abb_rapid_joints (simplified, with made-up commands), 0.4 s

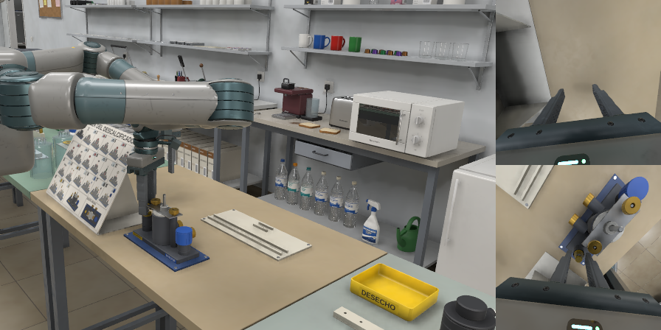R joints 94 44 -111 141 -103 77 -22, 390 -189 86, 0 0 -100, -86 -51 0, 34. L joints 97 19 -109 100 -86 72 -11, 580 40 103, 0 0 -100, 100 0 0, 70. Torso joints 766. Base. Camera -245 -1275 590, 66 70 -28, 74 -67 5
T_ROB_R: MoveAbsJ [94.0,44.0,-110.9,141.2,-102.8,76.5,-22.4], v10, fine, tool0;
T_ROB_R: g_MoveTo 34.5;
T_ROB_L: MoveAbsJ [97.3,19.2,-109.1,100.1,-86.1,72.3,-10.6], v10, fine, tool0;
T_ROB_L: g_MoveTo 70.2;
Set_torso [765.7];
Set_base [0.0,0.0,0.0];

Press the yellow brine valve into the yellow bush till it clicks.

T_ROB_R: MoveAbsJ [96.8,44.5,-109.5,142.0,-98.9,77.2,-22.9], v50, fine, tool0;
T_ROB_L: MoveAbsJ [97.1,19.2,-109.2,100.1,-86.2,72.2,-10.6], v10, fine, tool0;
Set_torso [767.2];
Set_base [0.0,-0.1,0.0];
